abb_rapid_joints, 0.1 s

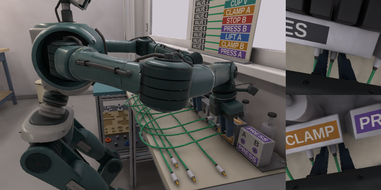R joints 87 54 -93 94 -101 75 -139, 533 -296 858, 22 0 -98, 0 -100 0, 22. L joints 88 -7 -97 60 81 -79 69, 534 -94 858, 21 0 -98, 0 -100 0, 20. Torso joints 329. Base. Camera 140 -765 1184, 20 92 -34, 98 -22 0
T_ROB_R: MoveAbsJ [86.6,54.5,-93.1,94.0,-100.8,74.9,-138.8], vmax, fine, tool0;
T_ROB_R: g_MoveTo 21.6;
T_ROB_L: MoveAbsJ [88.5,-6.7,-96.7,60.2,80.6,-78.9,68.7], vmax, fine, tool0;
T_ROB_L: g_MoveTo 19.6;
Set_torso [329.2];
Set_base [0.0,0.0,0.0];

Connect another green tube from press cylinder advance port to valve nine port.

T_ROB_R: MoveAbsJ [88.0,55.3,-92.3,95.6,-100.1,77.0,-137.7], vmax, fine, tool0;
T_ROB_R: g_MoveTo 19.6;
T_ROB_L: MoveAbsJ [90.2,-5.9,-95.5,62.8,81.2,-81.0,70.8], vmax, fine, tool0;
Set_base [0.1,0.0,0.0];
